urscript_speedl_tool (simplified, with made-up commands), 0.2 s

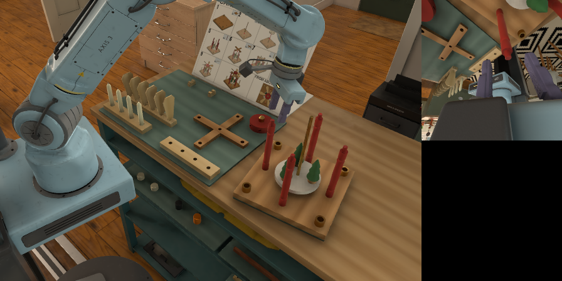R 158 498 711, -16 99 -4, 25 0 -97, 44. Base. Camera 710, 1 65 76, 100 -1 0

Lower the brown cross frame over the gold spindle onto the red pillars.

speedl(in_tool([0.008, -0.180, 0.022, -0.04, 0.11, -0.42]), a=5)
rq_move(98)
set_base([0.000, 0.000, 0.00])
